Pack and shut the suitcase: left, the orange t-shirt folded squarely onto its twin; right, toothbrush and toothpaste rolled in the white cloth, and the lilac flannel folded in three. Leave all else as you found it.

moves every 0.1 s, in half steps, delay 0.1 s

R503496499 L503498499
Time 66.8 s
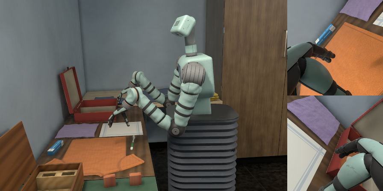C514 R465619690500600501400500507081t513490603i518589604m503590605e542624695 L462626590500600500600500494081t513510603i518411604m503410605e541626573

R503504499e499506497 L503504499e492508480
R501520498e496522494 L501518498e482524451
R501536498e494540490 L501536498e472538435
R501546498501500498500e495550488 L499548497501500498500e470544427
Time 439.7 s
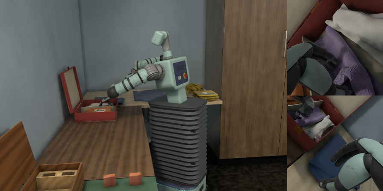C514 R463615827500600500401500486036t513515605i517564606m503564605e546563874 L414655776498600500600502501047t513490604i518431606m504431605e443603702

L502498501500494500500
L502496501500494500500e497496510
L502496501500494500500
L500498500500496500500
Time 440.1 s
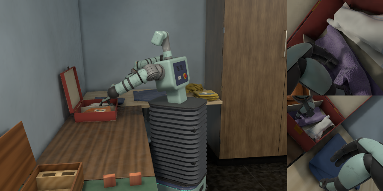C514 R463615827500600500401500486036t513515605i517564606m503564605e546563874 L414655777498600500600502506047t513490604i518431606m504431605e443603703

L502498501500496500500
L503498499499496502500
L503500499499496502500
L502502501
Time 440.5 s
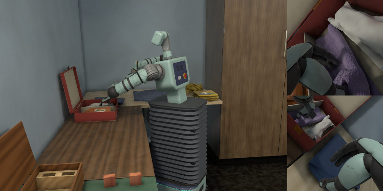C514 R463615827500600500401500486036t513515605i517564606m503564605e546563874 L414655777498600500600502509047t513490604i518431606m504431605e444604704

L502504501500498500500
L503504499
hold
hold
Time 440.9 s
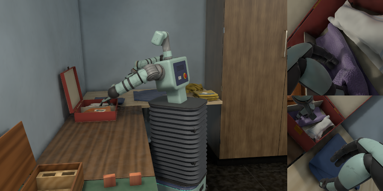C514 R463615827500600500401500486036t513515605i517564606m503564605e546563874 L414656777498600500599502510047t512490604i518431606m504431605e444604705

Lt501504501i500498500m500498500
L501502498500502500500t501511501i500492500m500491500
L504502497500504500500t502518500i500487500m500483500
L506504496500506500500t502526496i500484499m499476498
L509504496499506502500t502525493i500488499m500484499
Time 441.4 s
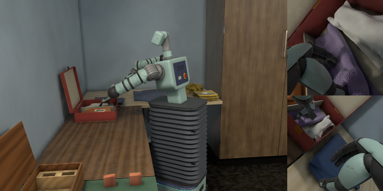C514 R463615827500600500401500486036t513515605i517564606m503564605e546563874 L414656777498600500600502509059t513495606i518423606m504423606e444604705

L509502496499506502500t501521492i500493499
L507500495501506503500t500513493
L507500495501506503500t500506496
L506500496500506500500t501493503
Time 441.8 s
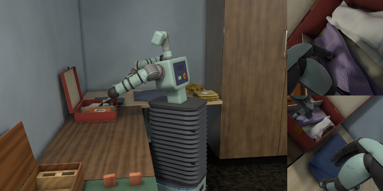C514 R463615827500600500401500486036t513515605i517564606m503564605e546563874 L415656776497600500600503504081t514522598i518411604m504407604e444604702

L506502496500506500500t501489506m500502501
L506502496500506500500t500489506m500503501
L506502496500506500500m500505501
L504504496500506500500t496492502m500506501
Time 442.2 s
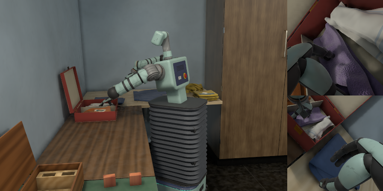C514 R463615827500600500401500486036t513515605i517564606m503564605e546563874 L416657776497600500600503500081t516516601i518410604m504405604e444604701

L505504494500506500500t495492502m500506501
L505504494500506500500t494492502m500506501
L505504494499506502500t493492502
L506504492499506502500m500505501
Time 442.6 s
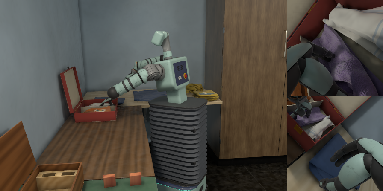C514 R463615827500600500401500486036t513515605i517564606m503564605e546563874 L417656776497600501600503495081t516512602i518411604m503409605e443603699

L506504492499506502500t493493502m500504501
L505506494499506502500t492494501
L505504494
Lt491496500
